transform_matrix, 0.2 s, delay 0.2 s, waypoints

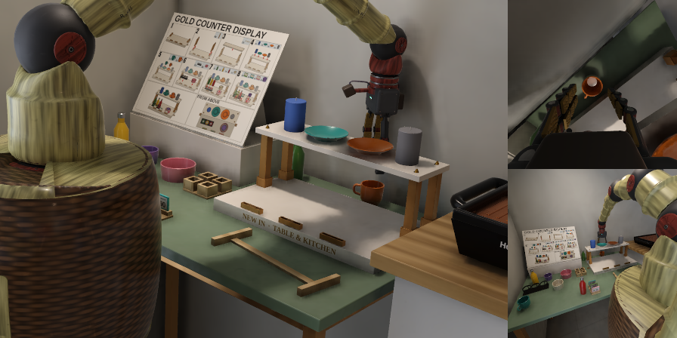R 736 -350 81, -1 0 -100, -82 -57 1, 66. Base. Camera -961 -854 635, 85 41 -32, 45 -89 5
matrix: 0.572 -0.820 -0.006 0.736 -0.820 -0.572 -0.001 -0.350 -0.003 0.006 -1.000 0.081; gripper: 0.066
base: 0.000 0.000 0.000

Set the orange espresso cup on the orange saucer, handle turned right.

matrix: 0.572 -0.820 -0.006 0.737 -0.820 -0.572 -0.001 -0.351 -0.003 0.006 -1.000 0.034; gripper: 0.069
base: 0.000 0.000 0.001
